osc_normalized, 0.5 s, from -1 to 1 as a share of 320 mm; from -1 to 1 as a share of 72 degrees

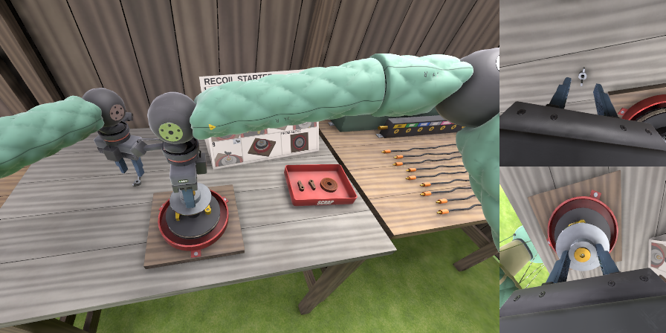R 653 216 130, -1 0 -100, 100 0 -1, 48. L 822 391 64, 0 0 -100, -40 -91 0, 44. Base. Camera 301 167 560, 69 -18 -70, -20 -98 6

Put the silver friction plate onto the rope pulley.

[0.000, -0.001, -0.044, 0.000, 0.000, 0.000, 0.30, -0.001, 0.002, -0.032, 0.000, 0.000, 0.000, 0.21, 0.000, 0.000, 0.000]
